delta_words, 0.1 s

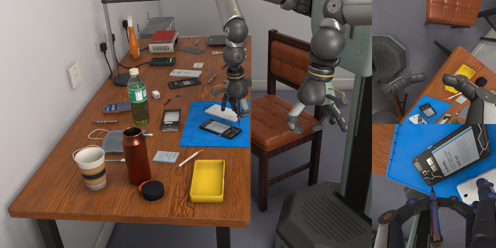R 135 703 1274, 6 100 3, -39 0 92, 5, tips 0 -13 129, 23 81 144, 0 10 131, -23 81 144. L 266 553 884, -17 98 -8, -91 -18 -37, 26, tips 0 23 129, 23 -102 129, 0 -21 131, -23 -102 129. Base. Camera 770, -4 49 87, 100 8 0

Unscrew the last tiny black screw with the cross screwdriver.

R right 2 away 1 cw 30 close 5t500521483i500501500m500467467r500501500 L right 0 open 1t500501500i500500500m500500500 B500500500
